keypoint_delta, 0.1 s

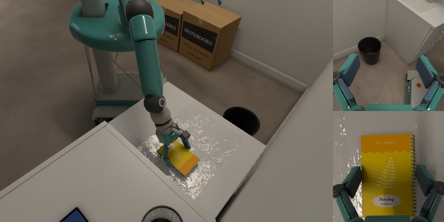R 83 710 390, 41 83 -38, -68 0 -73, 91. L 293 531 1296, 16 40 -90, -98 -6 -20, 96. Camera 1337, 4 76 65, 100 -5 0

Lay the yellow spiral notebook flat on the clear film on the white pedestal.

R498519499494500494507500508 L500500500
